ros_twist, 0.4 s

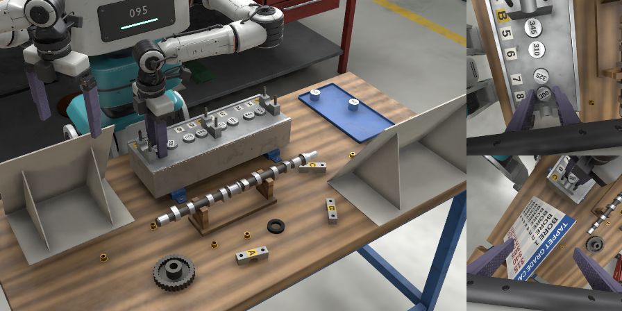R 371 -274 294, 0 0 -100, 87 50 0, 128. L 331 -62 112, 0 0 -100, 100 1 0, 40. Base. Camera 1396 -513 995, -66 42 -62, 54 84 0

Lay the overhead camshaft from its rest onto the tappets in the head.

right_twist: {linear: {x: 0.073, y: 0.084, z: 0.036}, angular: {x: 0.00, y: 0.00, z: -0.18}}
right_gripper: {position: 0.088}
left_twist: {linear: {x: 0.051, y: 0.057, z: 0.075}, angular: {x: 0.00, y: 0.00, z: 0.00}}
left_gripper: {position: 0.052}
cmd_vel: {linear: {x: 0.000, y: 0.000}, angular: {z: 0.000}}
